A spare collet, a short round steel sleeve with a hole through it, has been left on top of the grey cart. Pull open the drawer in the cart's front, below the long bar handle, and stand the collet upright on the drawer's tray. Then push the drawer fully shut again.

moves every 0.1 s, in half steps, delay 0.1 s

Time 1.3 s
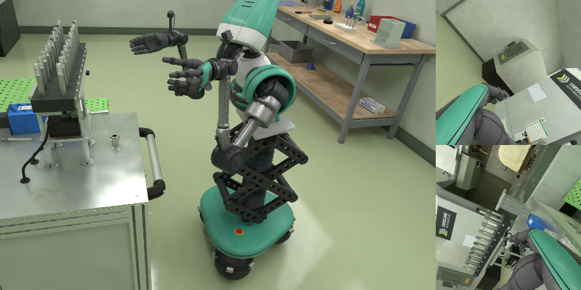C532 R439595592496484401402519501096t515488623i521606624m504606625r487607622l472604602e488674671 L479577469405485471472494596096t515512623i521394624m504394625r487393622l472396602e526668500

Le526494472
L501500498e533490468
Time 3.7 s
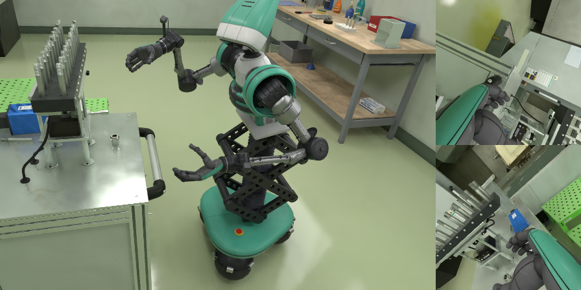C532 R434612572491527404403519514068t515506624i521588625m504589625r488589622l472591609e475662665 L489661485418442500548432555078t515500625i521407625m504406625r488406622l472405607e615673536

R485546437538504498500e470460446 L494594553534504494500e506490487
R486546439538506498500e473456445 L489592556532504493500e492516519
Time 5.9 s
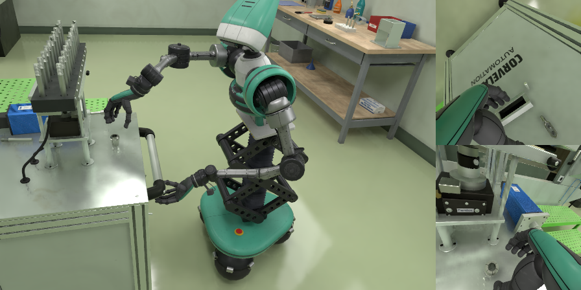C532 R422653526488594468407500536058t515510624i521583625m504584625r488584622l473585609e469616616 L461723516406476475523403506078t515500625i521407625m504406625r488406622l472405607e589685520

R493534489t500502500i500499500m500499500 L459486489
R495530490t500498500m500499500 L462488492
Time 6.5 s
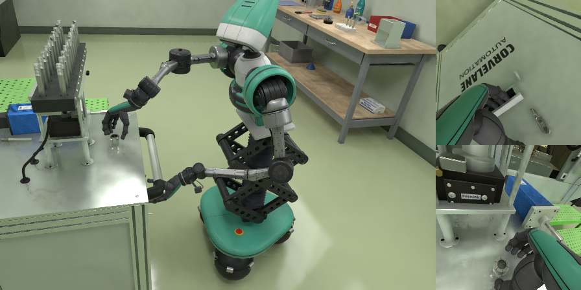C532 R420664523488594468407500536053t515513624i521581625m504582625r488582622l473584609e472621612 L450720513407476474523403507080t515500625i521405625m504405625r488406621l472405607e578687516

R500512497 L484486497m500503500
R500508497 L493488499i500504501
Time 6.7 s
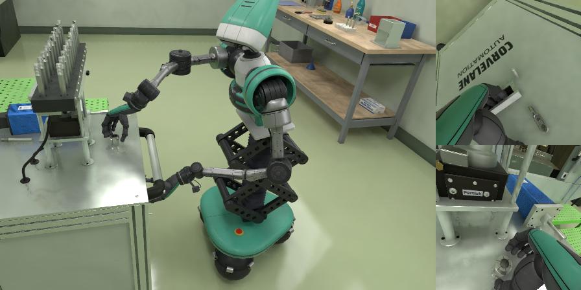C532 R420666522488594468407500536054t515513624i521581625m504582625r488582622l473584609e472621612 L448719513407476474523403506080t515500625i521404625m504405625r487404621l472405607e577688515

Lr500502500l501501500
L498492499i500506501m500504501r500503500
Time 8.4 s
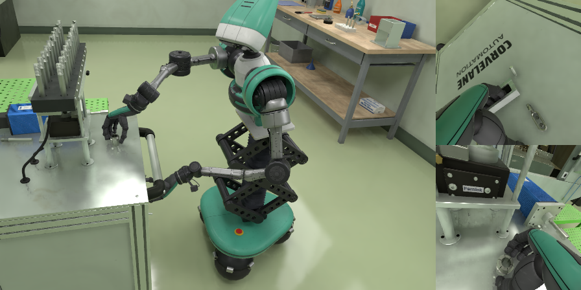C532 R420667522488594468407500536040t515519624i521574625m504574625r488575622l472575609e472622612 L447718513406477473522403506081t515500625i521404625m504404625r488405622l473405607e576687515

Rt500504500i500495500m500495500r500495500l500495500 L515484504i499514501m500511499l501506502
R506496502t500504500i500495500m500495500r500495500l500495500 L528486508m500512500r501507500l501508503
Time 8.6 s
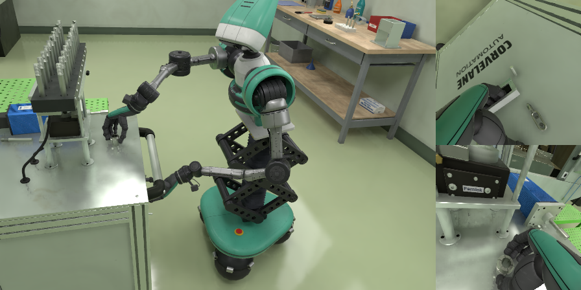C532 R419667522488594468407500536036t515520624i521571625m504572625r488572622l472573609e472622612 L447718513407477473522403507081t515500625i521403625m504404625r488404622l473404607e577688515

Rt500499500i500495500m500495500r500495500l500495500 L542486512i500516502
Ri500495500m500495500r500495500l500495500 L561486518m501513500r501508500l501509503
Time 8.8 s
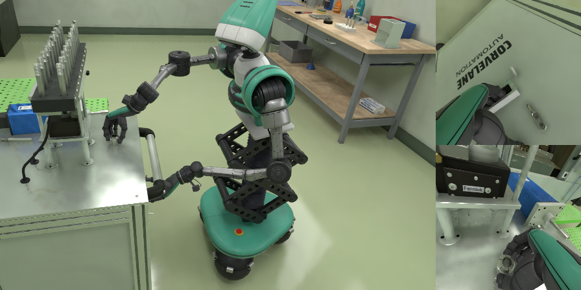C532 R419667522488594468407501536031t515522624i521568625m504569625r488569622l472569609e472622612 L449718513407476473523403507081t515500625i520403625m503404625r487404622l472405607e578687516

Ri500495500m500495500r500495500l500495500 L574486521i500517502m501514500l502511503
Ri500495500m500495500r500495500l500495500 L584488524i500517501m501514499r500508500
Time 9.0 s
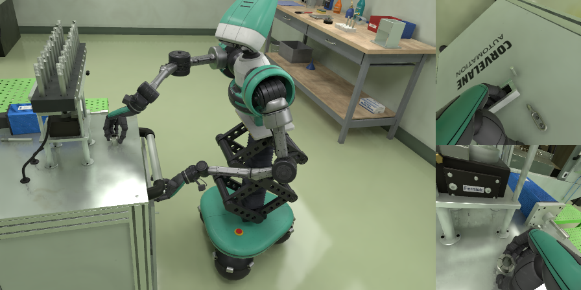C532 R420667522488594468407500536030t515520624i521565626m504566625r488566622l472566609e472622612 L456718515407476473523403507081t515500625i521404625m504405625r488405622l472406607e583686517

Ri500500499m500495500r500495500l500495500 L594488525i500517501l502512503
Ri500502500m500495500r500495500l500495500 L604490528e591458522
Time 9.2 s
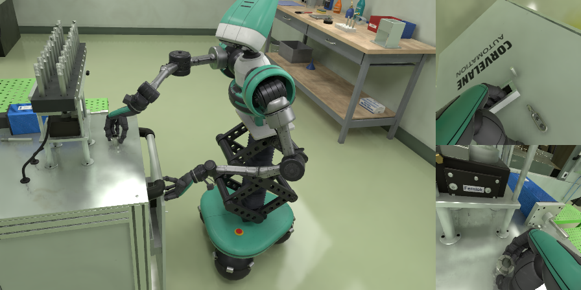C532 R420667522488594468407500536028t515519624i521562626m504562625r488563622l472563609e472622612 L465719517407476473523403507079t515500625i521406625m504406625r488406622l473407608e591684518

Rm500495500r500495500l500495500 L610492531m501513499l502512503e593450532
Rm500495500r500494500l500495500 L613492530l502511503e594442543
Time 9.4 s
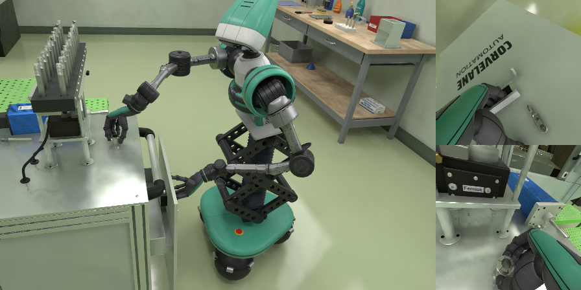C532 R419667522488594468407500536027t515519624i521564625m504559625r488559622l472560609e472622612 L475719520407476473523403507078t515500625i521407625m504407625r487407622l473408608e600681521

Rt500503500i500499500m500499500r500497500 L613490530502500501500i500515500e591434551
Rt500508499i500497499m500500499l500501500 L610488528e580430542
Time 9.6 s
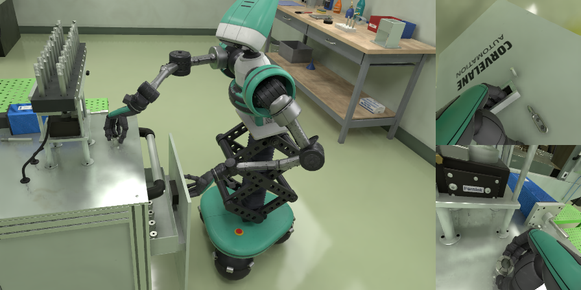C532 R420667522488594468407500536027t515519624i521565626m504557626r488556622l472556609e472622612 L486719523407476474523403507077t515500625i521407626m504408625r487408622l473409608e609675525

Rt500511499i500495499m500499499 L603488527m500511499r501504500e566428522
Rt500508499m500498499 L587488521m500510500
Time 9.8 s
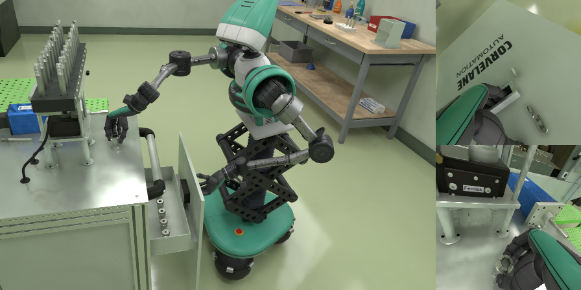C532 R420667522488594468407500536023t515523624i521563625m504558625r488555622l472557609e472622612 L497719526406477474522403507077t515500625i521408625m504408625r487408622l472409608e618668530

R504494501t500508499i500495499m500495499r500499500l500499500 L572488517i501513501r501503500
R506488502t501509498i500493498m500494498 L553488511
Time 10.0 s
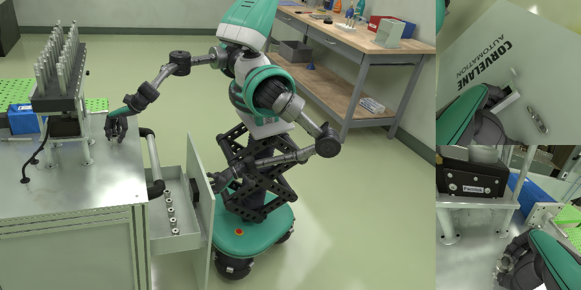C532 R420667522488594468407500536021t515524624i521563625m504558625r488555622l472558609e472622612 L506719528406477474522403507077t515500625i520408625m504408625r488408621l472409608e623662530

R506474502t501511498i499492498 L539488507500498503500
R507460504 L521488502m501509500r500502500l503510502
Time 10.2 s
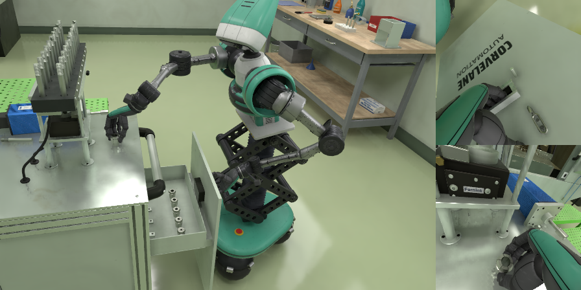C532 R420666522488594468407500536020t515524624i521563625m504556625r488555622l472557609e472621612 L510719529406477474522403506077t515500625i521407625m504408625r488408621l472408608e625658528

R510454503t501513497i499491498m501494498r500498500l500498500 Li501513501l503510502
R510454503t501515497
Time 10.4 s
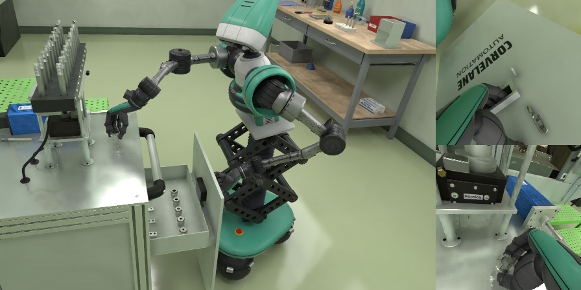C532 R421662522488594468407500536020t515524624i521562625m504556625r488554622l472557609e472620612 L512719530406477474522403507077t515500625i521407626m504407625r488407621l473408608e625656527

R509462502t501517496i500489497
R506476502t501518495m500493497 Lr500502501
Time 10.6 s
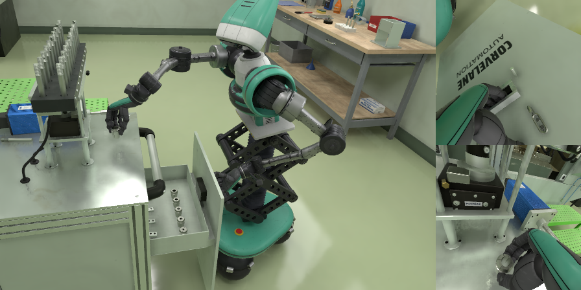C532 R421657522488594468407500536020t515524624i521562626m504556626r488553622l472555609e472618612 L512719530406476474523403507078t515500625i521407626m504407625r488407621l473408608e625656527

hold
Ri499489496 Lm500509499
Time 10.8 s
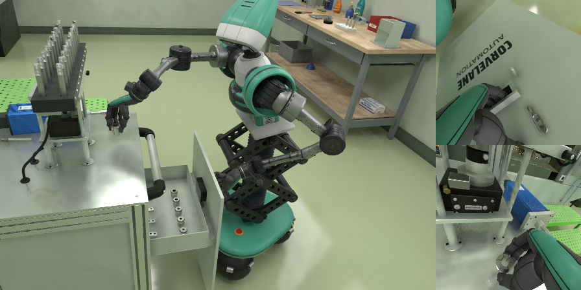C532 R422656522488594468407500536019t515525624i521562626m504556626r488553622l472555609e472616612 L512719530406476474523403507078t515500625i521407626m504407625r488407622l473408608e625656527

R503496503t502517496 Li500513500r500502500
hold
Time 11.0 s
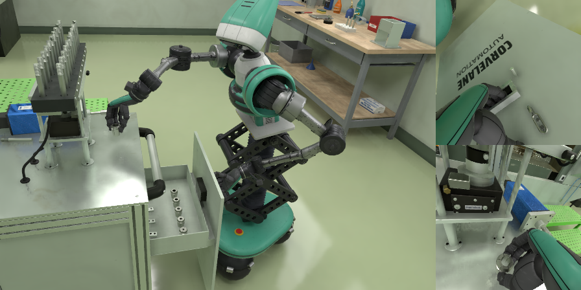C532 R422656522488594468407500536019t515525624i521562626m504556626r488553622l472555609e472616612 L512719530406476474523403507078t515500625i521407625m504407625r488407622l473408608e625656527

R507496504 Lm500508500
R529494506500494500500 Li500512501
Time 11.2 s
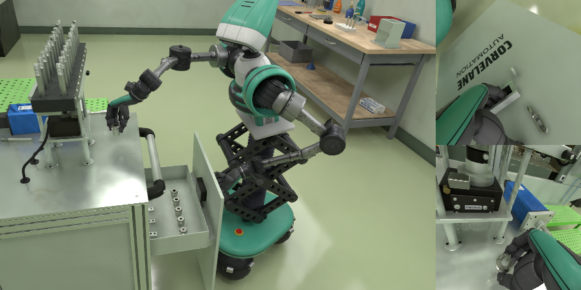C532 R422656522488594468407500536019t515525624i521562626m504555626r488553622l472555609e472616612 L512719530406476474523403507078t515500625i521407625m504407625r488407622l473408608e625656527

R556492511500486500500 Lr500501500
R584490516500480500500 Li501512501
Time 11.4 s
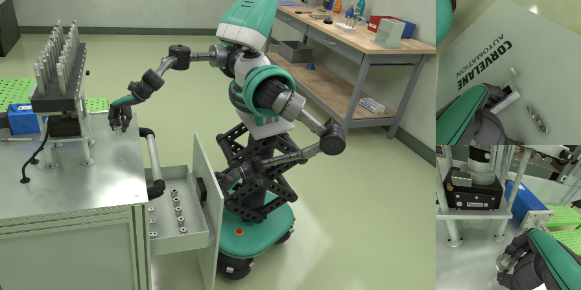C532 R427655523489594467405500531019t515525624i521562626m504555626r488553622l472555609e470616616 L512719530406476474523403507078t515500625i521407625m504407625r488407622l473408608e625656527

R602490519500476500500
R612490519500472500500e482502537
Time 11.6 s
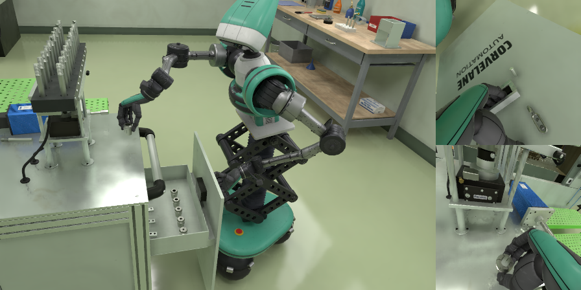C532 R435655524491594467403500525019t515525624i521562626m504555626r488553622l472555609e468616619 L512719530406476474523403507078t515500625i521407625m504407625r488406622l473408608e625656527

R614490518500472500500
R614492520501472498500 Lr499501500
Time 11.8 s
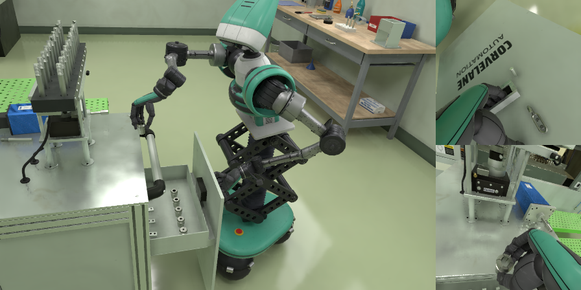C532 R447654526494594466401500515019t515524624i521562626m504555626r488553622l472555609e466616623 L512719530406476474523403507078t515500625i521407625m504407625r488406622l473408608e625656527

R614490520501472498500
R615492519501470498500
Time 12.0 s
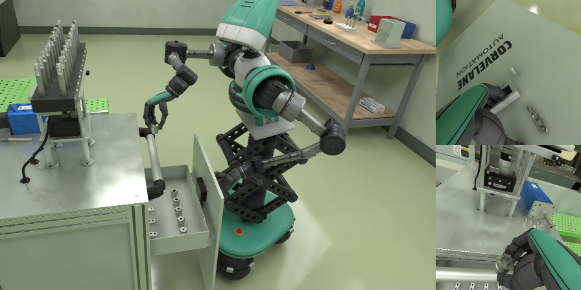C532 R459654528498594466400500505019t515524624i521562626m504555626r488553622l472555609e465616626 L512719530406476474523403507078t515500625i521407625m504407625r487406622l473408608e625656527

R614498518500470500500 Lm500508500
R608518515500472500500
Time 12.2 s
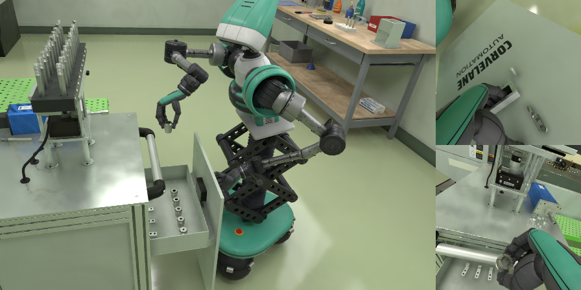C532 R471653529502594466400500494019t515524624i521562626m504555626r488553622l472555609e465615627 L512719530406476474523403507078t515500625i521407625m504407625r487406622l473408608e625656527

R596542513501472498500e501526493 Lr500501500
R572572508501472498500 Ll503511503
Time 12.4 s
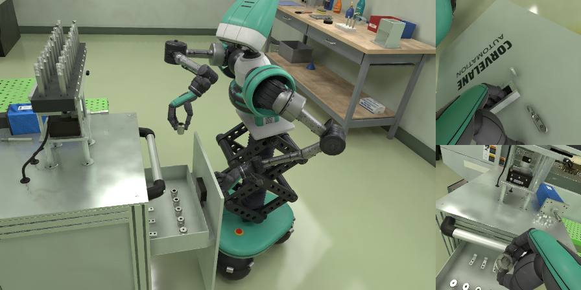C532 R484658531506594466402499482019t515524624i521562626m504555626r488553622l472555609e465617627 L512719530406476474523403507078t515500625i521407625m504407625r487406622l473408608e625656527

R543596502501472498500 Lr501502500
R515606497498472499500
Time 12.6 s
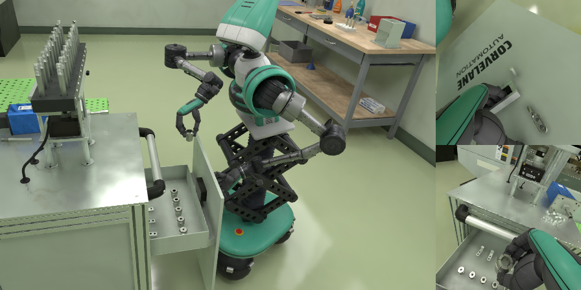C532 R488665531508594467403500474019t516524624i521562626m504555626r488553622l472555609e465619627 L512719530406476474523403507078t515500625i521407625m504407625r487406622l473408608e625656527

R498608496498472499500 Ll503509502
R488610495500472500500 Lm501508500
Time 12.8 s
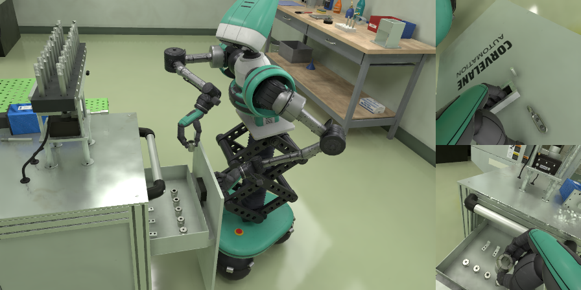C532 R489677531512594468406500465019t516524624i521562626m504555626r488553622l472555609e464624628 L512719530406476474523403507078t515500625i521407625m504407625r488406622l473408608e625656527

R484610491500472500500
R477608491498472499500t500518495m501495497 Ll503510503
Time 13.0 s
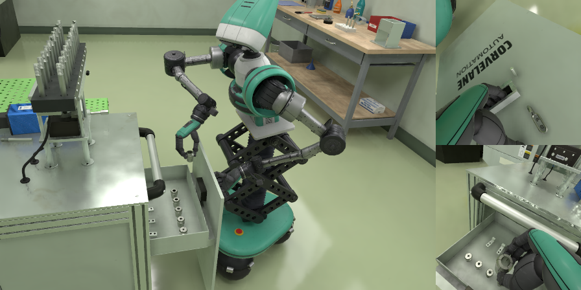C532 R487692530516594470412500453019t516524624i521562626m504555626r488553622l472555609e464631631 L512719530406476474523403507078t515500625i521407625m504407625r488406622l473408608e625656527

R471606488498472499500 Lm500508499l503511503
R462604486499472502500 Ll502510502
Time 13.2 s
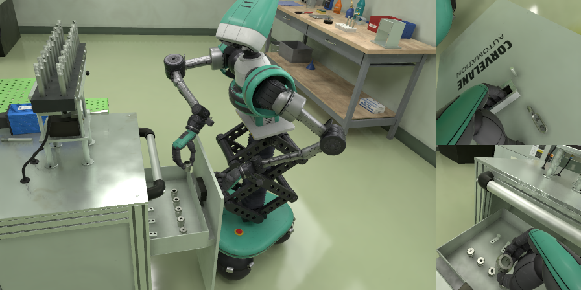C532 R485701529519594472416501446019t515525624i521562626m504556625r488553622l472555609e464634632 L512719530406476474523403506078t515500625i521407625m504407625r488406622l473407608e625656527

R455600482499474502500 Ll502509502
R449596480499480502500 Ll502508502
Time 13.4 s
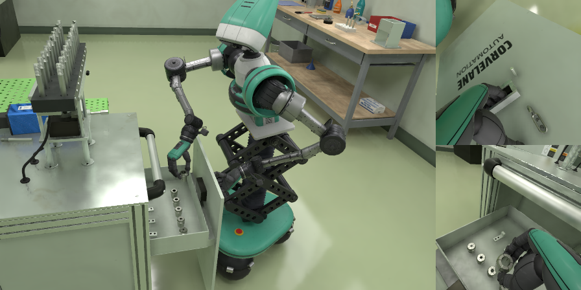C532 R481712527522594474422501437019t515525624i521562626m504556625r488553622l472555609e465638633 L512719530406476474523403506078t515500625i521407625m504407625r488406622l473408608e625656527

R446594477499490502500 Ll502510503
R446594480499496502500t502517496i499488496m500493497 Lm500508500l502511503
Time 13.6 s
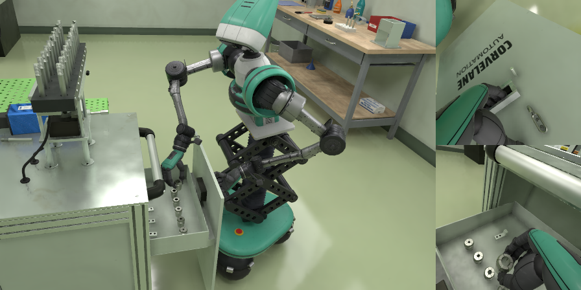C532 R476722525524594475426501432019t515525624i521562626m504556625r488553622l472555609e466642631 L512719530406476474523403506078t515500625i521407625m504407625r488406622l473407608e625656527

R452594483 Ll502510503
R465586486e539562476 Ll502509502
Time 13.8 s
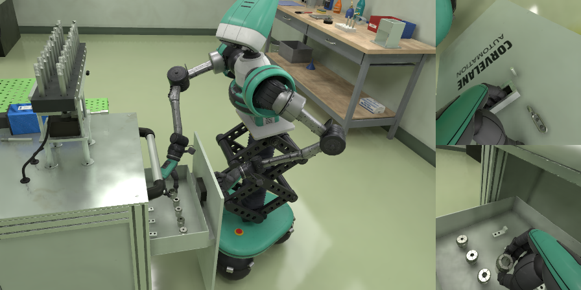C532 R470733523524594476427501431019t515525624i521562626m504556625r488553622l472555609e469647628 L512719530406476474523403506078t515500625i521407625m504407625r488406622l473408608e625656527

R479576490e544570485
R490560497e541562495 Li500513501l501508502
